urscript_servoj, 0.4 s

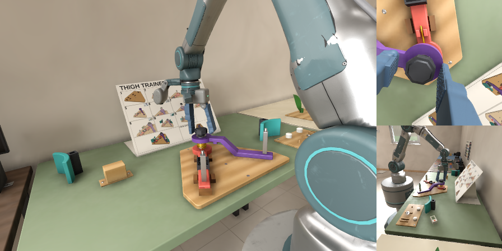R joints -8 22 106 0 51 50, 539 73 95, 1 0 -100, 67 75 1, 63. Torso joints 20. Base. Camera -110 261 321, 93 -24 -29, -27 -96 -7
servoj([-0.1437, 0.3901, 1.8499, -0.0024, 0.8904, 0.8738])
rq_move(75)
set_torso([0.020])
set_base([0.000, 0.000, 0.0000])

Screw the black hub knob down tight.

servoj([-0.1626, 0.3411, 1.9279, 0.0045, 0.8616, -0.0264])
